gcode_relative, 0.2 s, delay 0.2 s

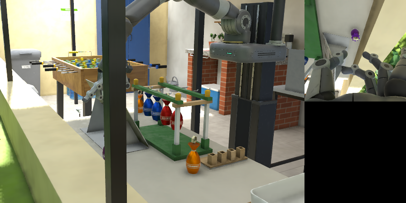R 783 141 267, 9 -12 -99, 97 23 6, 44, tips 0 -35 176, 30 126 155, 0 32 178, -30 -26 142. Base. Camera 1205 1333 551, -44 -87 -23, -89 45 1

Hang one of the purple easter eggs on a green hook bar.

G91 G1 X1.3 Y1.1 Z-25.0 A-0.3 B-0.1 C-0.3 S44.3
M100 (ring) 0.0 0.0 -3.2
